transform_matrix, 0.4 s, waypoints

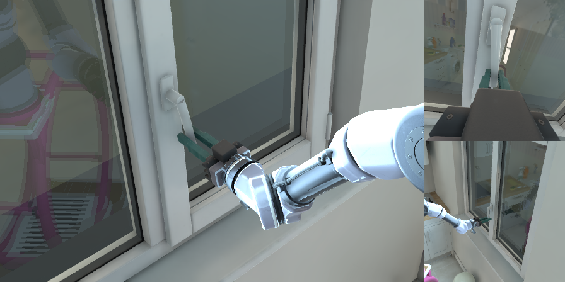R 654 -600 1327, 68 -74 -1, -73 -67 14, 17. Camera 503 312 1999, 9 -80 -60, -100 -8 -5
matrix: 0.105 -0.729 0.677 0.654 0.085 -0.671 -0.736 -0.600 0.991 0.135 -0.008 1.327; gripper: 0.017

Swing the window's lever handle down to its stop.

matrix: -0.012 -0.716 0.698 0.680 -0.011 -0.698 -0.716 -0.580 1.000 -0.017 0.000 1.329; gripper: 0.000
